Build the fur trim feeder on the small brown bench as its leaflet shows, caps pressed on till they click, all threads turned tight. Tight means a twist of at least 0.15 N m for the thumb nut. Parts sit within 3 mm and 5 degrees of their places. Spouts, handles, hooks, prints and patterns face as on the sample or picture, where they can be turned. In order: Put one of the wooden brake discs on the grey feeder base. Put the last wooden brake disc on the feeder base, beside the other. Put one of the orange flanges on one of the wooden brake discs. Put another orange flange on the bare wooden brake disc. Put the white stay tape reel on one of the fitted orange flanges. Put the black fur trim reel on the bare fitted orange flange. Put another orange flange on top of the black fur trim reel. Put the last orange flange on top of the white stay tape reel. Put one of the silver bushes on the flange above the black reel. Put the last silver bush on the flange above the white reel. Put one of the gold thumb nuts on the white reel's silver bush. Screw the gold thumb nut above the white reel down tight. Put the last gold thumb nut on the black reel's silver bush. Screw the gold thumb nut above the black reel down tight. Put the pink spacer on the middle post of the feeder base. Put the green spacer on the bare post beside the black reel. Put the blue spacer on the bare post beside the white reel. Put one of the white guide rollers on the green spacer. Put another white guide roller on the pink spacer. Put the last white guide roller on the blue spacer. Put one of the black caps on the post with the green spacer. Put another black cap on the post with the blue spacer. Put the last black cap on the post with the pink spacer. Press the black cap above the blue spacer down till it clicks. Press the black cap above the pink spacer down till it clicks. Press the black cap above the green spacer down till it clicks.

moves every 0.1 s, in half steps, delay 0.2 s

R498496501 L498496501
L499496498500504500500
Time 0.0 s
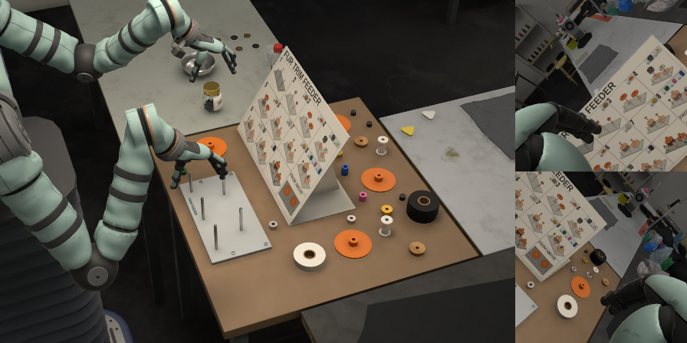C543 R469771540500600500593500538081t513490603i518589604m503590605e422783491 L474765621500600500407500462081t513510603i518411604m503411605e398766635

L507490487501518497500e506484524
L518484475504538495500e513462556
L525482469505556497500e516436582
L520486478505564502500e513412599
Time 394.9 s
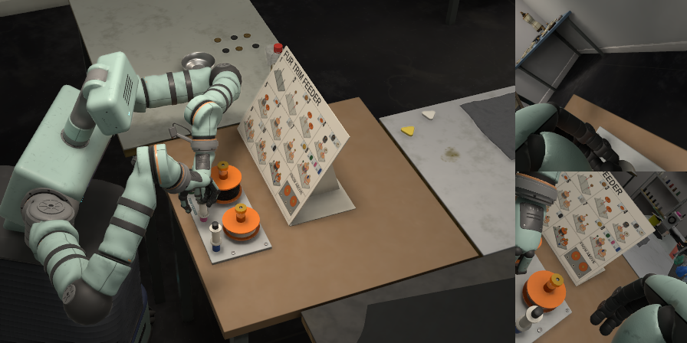C543 R468797546500600500582500557032t513517605i518561605m503561605e418795481 L466832589500600500496500600008t513473604i518453606m503453605e477812680

hold
L498498501500498500500t500496499i499503499m500502499
Lt501500500i500499500m500501500
Lt500501500m500499500
Lt500501500i500498500m500498500
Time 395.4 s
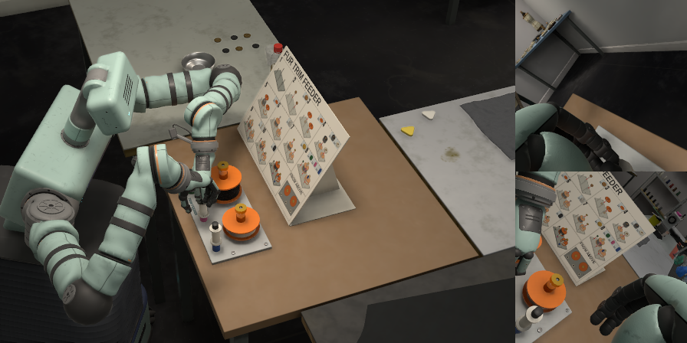C543 R468797546500600500582500557032t513517605i518561605m503561605e418795481 L466833589500600500495500600008t513473604i518453605m503453605e477812680

Lt500502500i500498500m500497500
R496498500 L498494501t500503500i500497500m500496500
R481498490 L498480501498498501500t500508500i500489500m500490500
R466500477501498497500 L501466497496498500500t499508500i500489500m500489500
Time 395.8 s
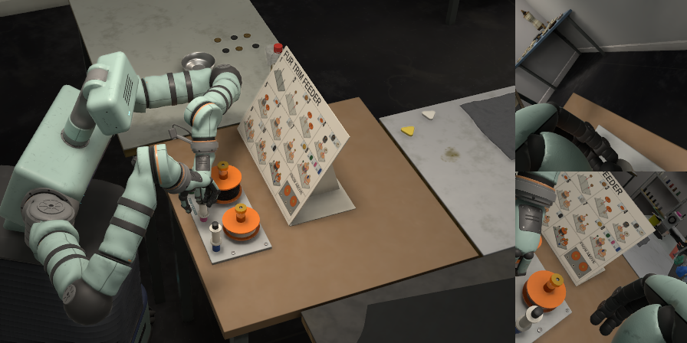C543 R468797546500600500582500557032t513517605i518561605m503561605e418795481 L466833589500600500495500600012t514476605i518451606m503451605e477812680

R451502467503498496500 L507464478489500501500t499504500
R447502462503498496500 L518472457483498502500
R457500470 L525482444477496503500
R472500481500498500500 L528486440472496503500
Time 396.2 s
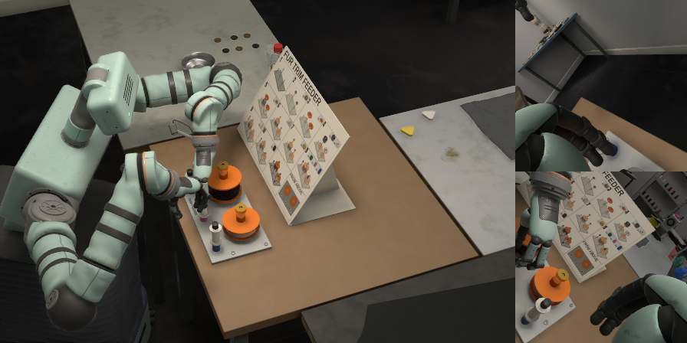C543 R462798541502600501582498557032t513517605i518561605m503561605e408795477 L467828586500600496494504600030t513483605i518440606m503440605e477810679

R485498492 L529488442473496505500
L524490447477496503500
L517492459483496502500
L511494474489498501500
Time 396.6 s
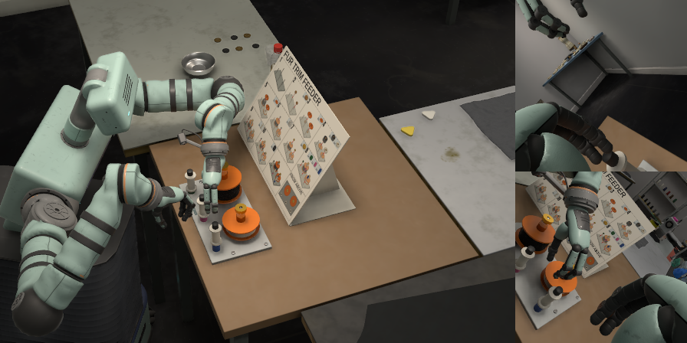C543 R455798536503600502581497558032t513517605i518561605m503561605e396794474 L473825573496598479491521597031t513483605i518439606m503439605e478817671

L504496487
hold
hold
hold
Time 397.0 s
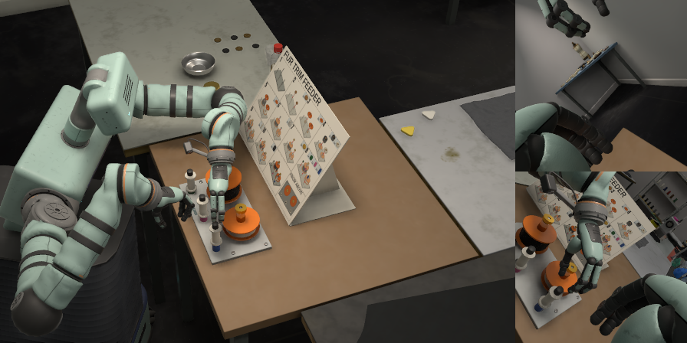C543 R455798536503600502581497558032t513517605i518561605m503561605e396794474 L476824566496595471489529595031t513483605i518439606m503439605e479821666

hold
hold
R499498503
hold
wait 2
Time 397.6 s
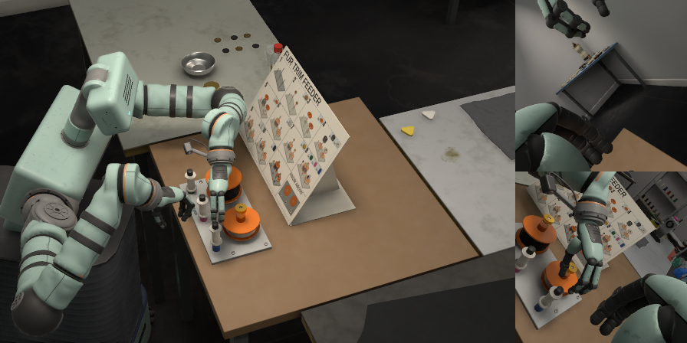C543 R455798537502600502581497558032t513517605i518561605m503561605e396794474 L476824566496595470489529595031t513483605i518439606m503439605e479821666

Lt504498500i500496500m501499500
Lt523488498i501481499m500489503
Lt540470488i502463493m500470502
Lt540455474i504450479m500451493
Lt519447464i503463480m500446479
Lt497456468i502481487
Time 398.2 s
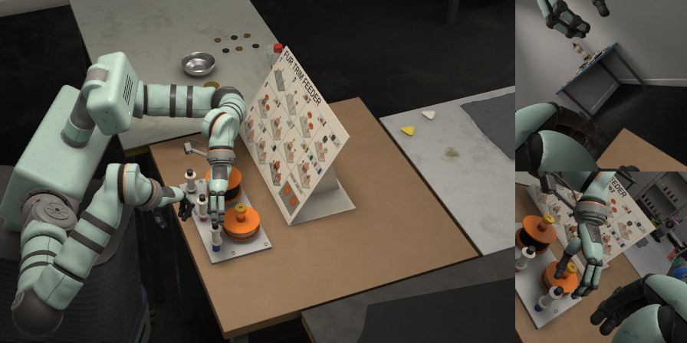C543 R455798537502600502581497558032t513517605i518561605m503561605e396794474 L476824566496595470489529595038t544465600i520412603m503418608e479821666

Lt487473480i501492493
Lt493491493i499500500m501497496
Lt496504504i494518514m500518512
Lt494517510i491546523m500558516
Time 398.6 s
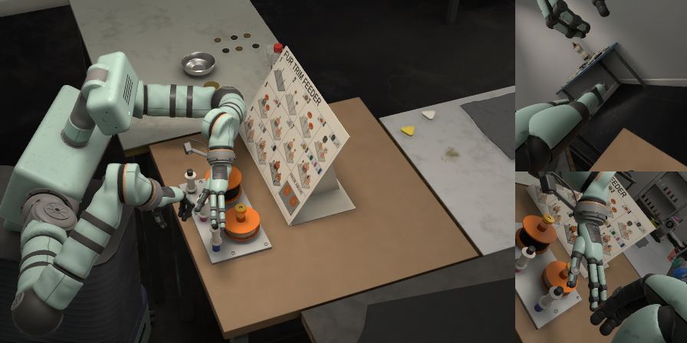C543 R455798537502600502581497558032t513517605i518561605m503561605e396794474 L476824566496595470489529595026t553417564i522383585m503373589e479821666

Lt485529510i494566517m501582489
Lt475537502i498558506m502568465
Lt476532495m503533463
Lt483522496
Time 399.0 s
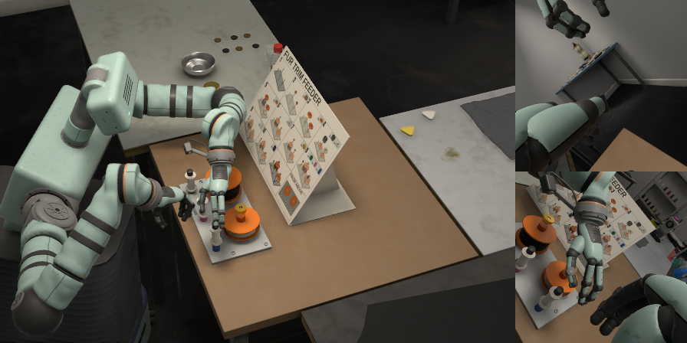C543 R455798537502600502581497558032t513517605i518561605m503561605e396794474 L476824566496595470489529595000t543430573i514424607m502430603e479821666

Lt492509497i500502499m500502494
Lt496502498i500503499m500500495
L497502504t498502499i500503499m500500496
L497510504t498501499i500501500
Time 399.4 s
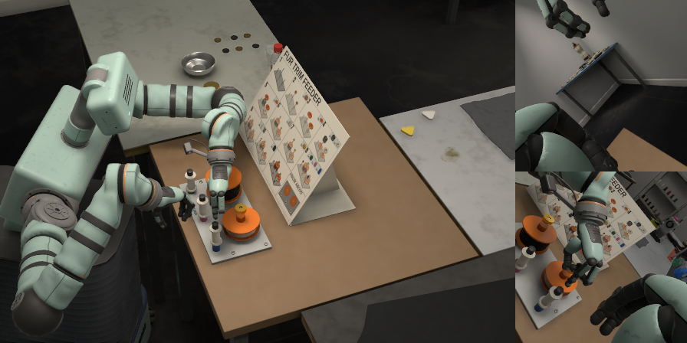C543 R455798537502600502581497558032t513517605i518561605m503561605e396794474 L476824566496595470489529595000t521461570i514457606m505463566e479821666

L497514504t499501499
L497512504t499500499i500501500
L499508503i500501500
L498506501
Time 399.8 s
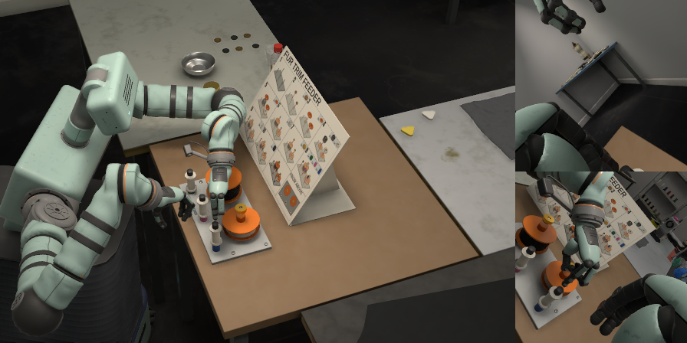C543 R455798537502600502581497558032t513517605i518561605m503561605e396794474 L476826566496595470489529595000t518463568i514459605m505463562e478822667

L498506501
L496506502
L499512503
L498518501
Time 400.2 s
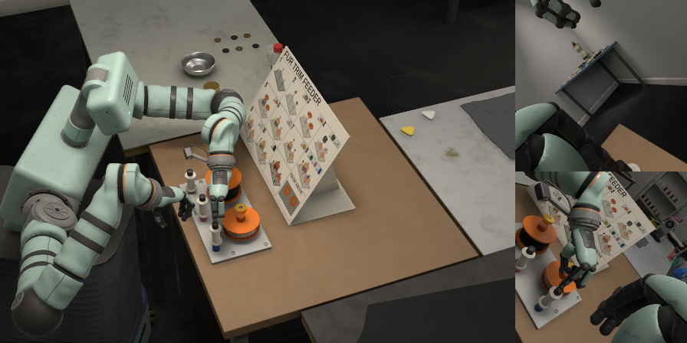C543 R455798537503600502581497558032t513517605i518561605m503561605e396794474 L476828566496595470489529595000t518463568i514460605m505463562e478824667

L498522501
L500526500
L499528498
L499530498
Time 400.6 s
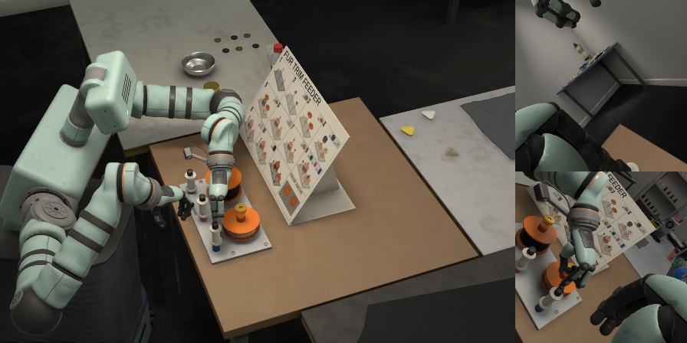C543 R455798537503600502581497558032t513517605i518561605m503561605e396794474 L476828566496595469489530595000t518463568i514459605m505463562e478825668

hold
L500530496504500500500
Li501503499
hold
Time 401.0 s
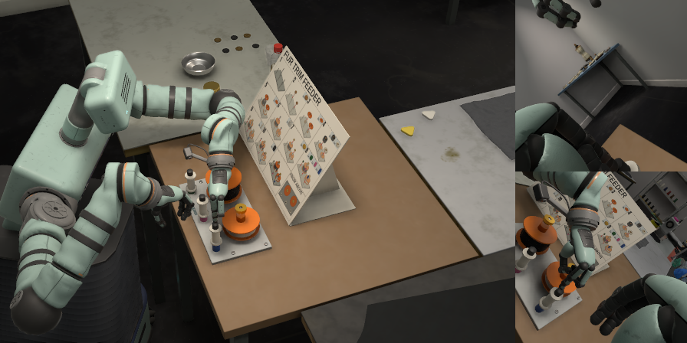C543 R455798537503600502581497558032t513517605i518561605m503561605e396794474 L476829567496595468489531594000t518463568i514458605m505463562e478825668

Li501503499
L498522496i500504499
L498510496
L498498496
L497486499
L496480502
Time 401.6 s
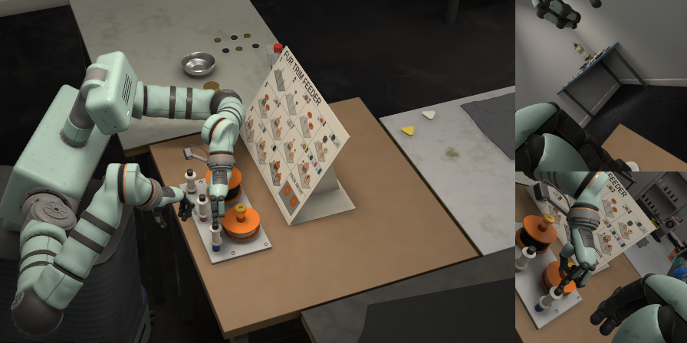C543 R455799537502600502581497558032t513517605i518561605m503561605e397794474 L476828566496595469489530595000t518463568i515460604m505463562e478825668

L495478503
L496484502i500499500
L499492503
hold
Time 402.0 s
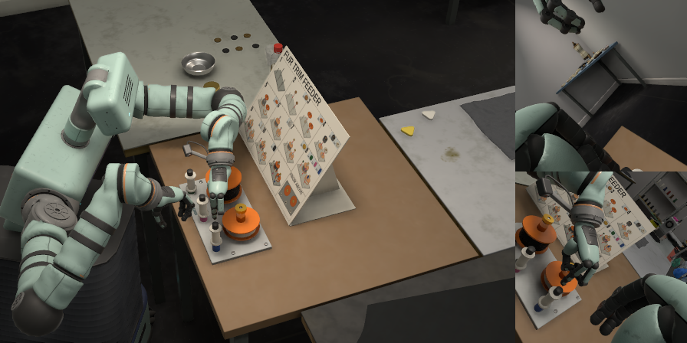C543 R455798537503600502581497558032t513517605i518561605m503561605e396794474 L476825566496595470489529595000t518463568i515462604m505463562e479822667

Li499496501
hold
Le501496502
L498498501i500499501e501470515
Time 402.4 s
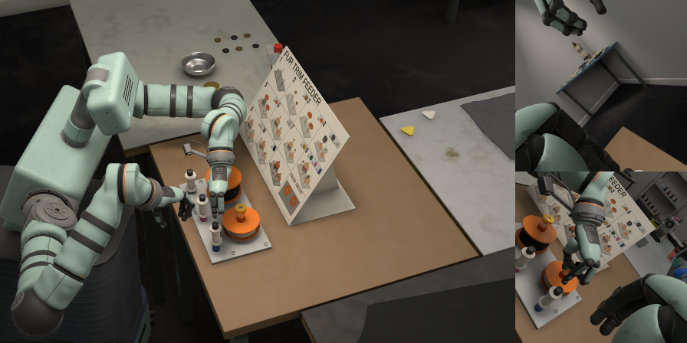C543 R455798537503600502581497558032t513517605i518561605m503561605e396794474 L476825566496595470489529595000t518463568i515462604m505463562e479821667

Le500448522
Le498440522
Li500499500e498454517
hold
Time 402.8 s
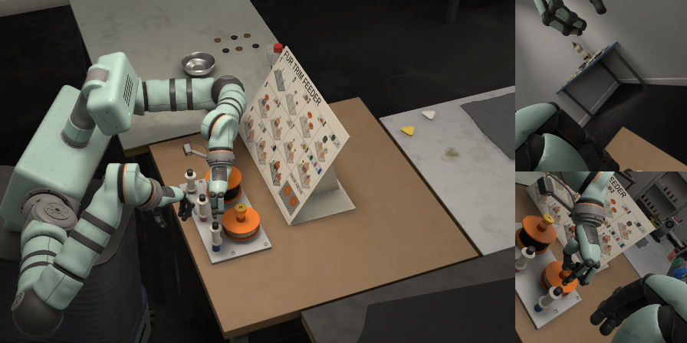C543 R455798537503600502581497558032t513517605i518561605m503561605e396794474 L476825566496595470489529595000t518463568i515461604m505463562e479814670

L499498503
Li500501500
Li500502500
Li500501500
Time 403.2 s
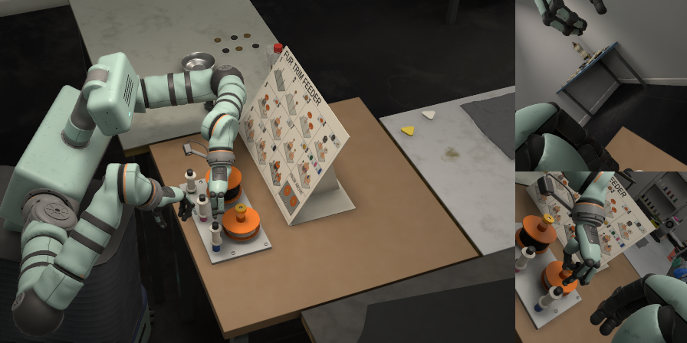C543 R455798537502600502581497558032t513517605i518561605m503561605e396794474 L476825566496595470489529595000t518463568i515460604m505463562e478808672

L497492506i500499500
L494484514500504500500
L488482533500510500500
L478490557500516500500
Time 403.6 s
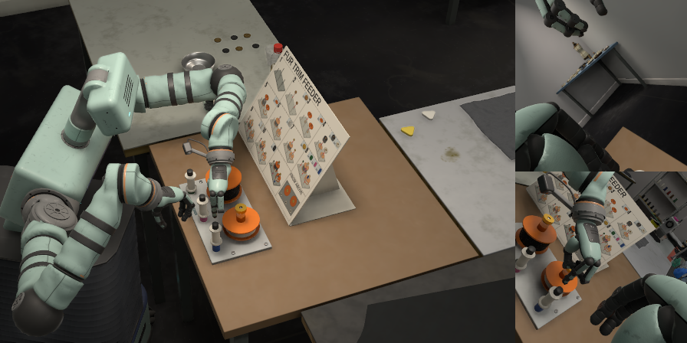C543 R455798537503600502581497558032t513517605i518561605m503561605e396794474 L476824567496595470489529595000t518463568i515461604m505463562e478807672

L473498573500522500500i500499501
L472500580500526500500
L475502574500524500500
L478504561501518502500i499499500
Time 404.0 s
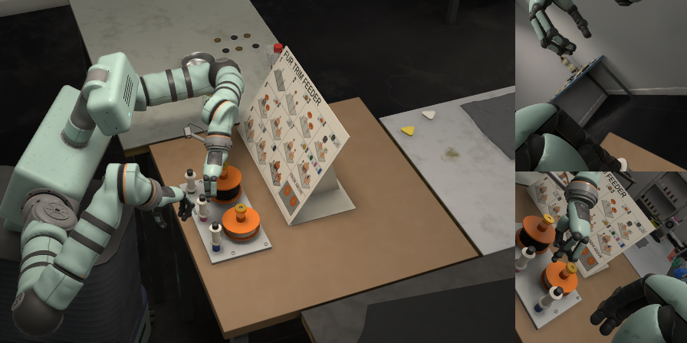C543 R455798537503600502581497558032t513517605i518561605m503561605e396794474 L471823579493595471502529596000t518463568i515461604m505463562e476808682

L485512540501512502500
L493520517
L498516505
L498506501
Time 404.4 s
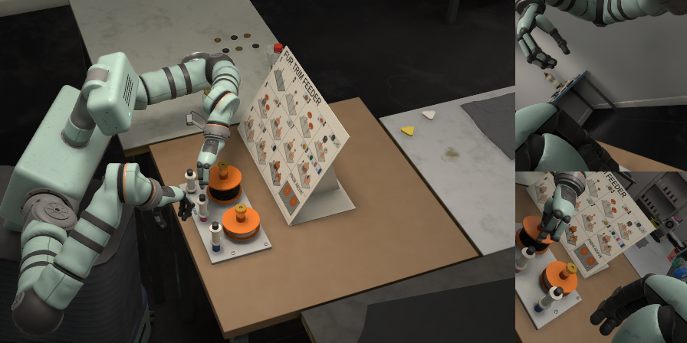C543 R455798537503600502581497558032t513517605i518561605m503561605e396794474 L467825590489595472513530595000t518463568i515460604m505463562e472812693

hold
L496498502
hold
L498500501
L498504501
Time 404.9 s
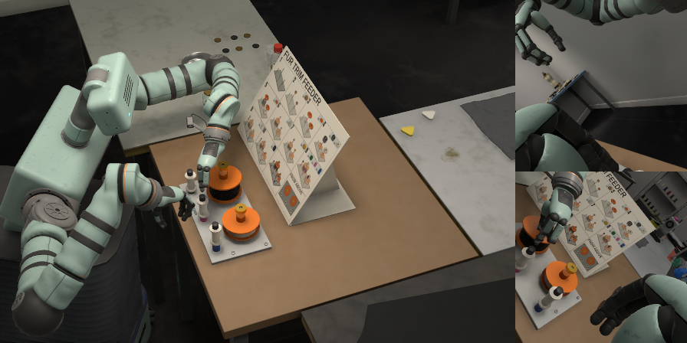C543 R455798537503600502581497558032t513517605i518561605m503561605e396794474 L467827590489595472513529595000t518463568i515460604m505463562e472814693

L496508502
L497508504
L499508503
L498506501
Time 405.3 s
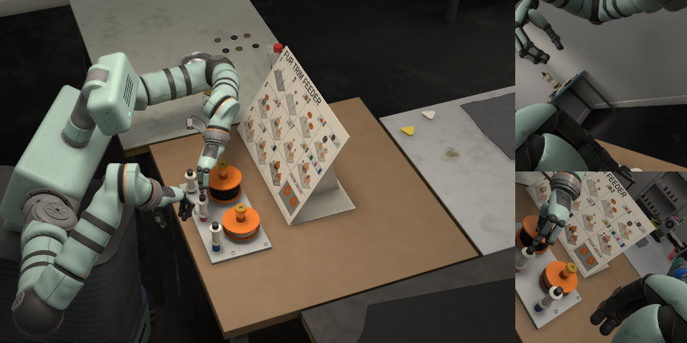C543 R455798537502600502581497558032t513517605i518561605m503561605e396794474 L467829590489595472513529595000t518463568i515460604m505463562e472815694

L498506501
L498508501i500498501
L498512501
L498518501
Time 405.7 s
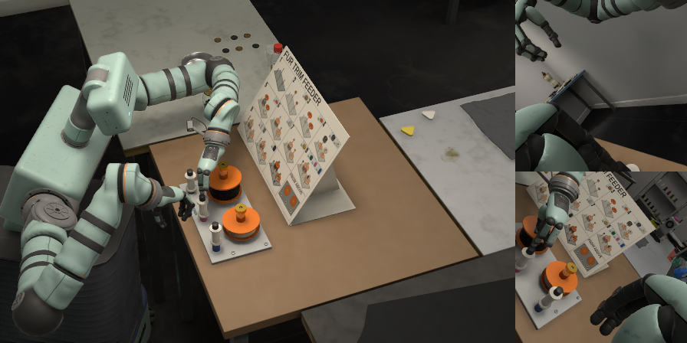C543 R455798537503600502581497558032t513517605i518561605m503561605e396794474 L467830590489595472513529595000t518463568i515460604m505463562e472816694

L500522500i500499500
L500526500
L499530498
L499530498i500499501
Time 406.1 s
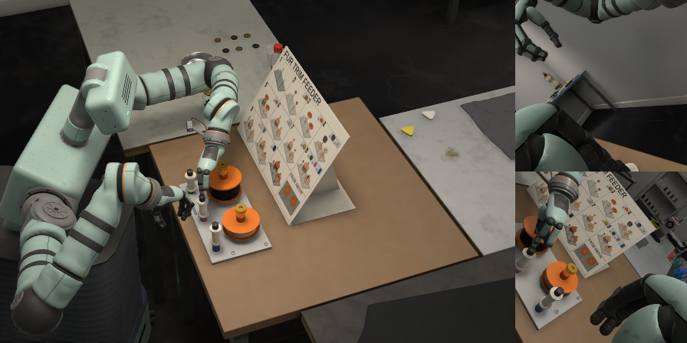C543 R455798537503600502581497558032t513517605i518561605m503561605e396794474 L467830591489595471513530594000t518463568i515460605m505463562e471816694

R502500499 L502500499500500500500i499497501
Li500499500
L499500498i500501500
Li500499500
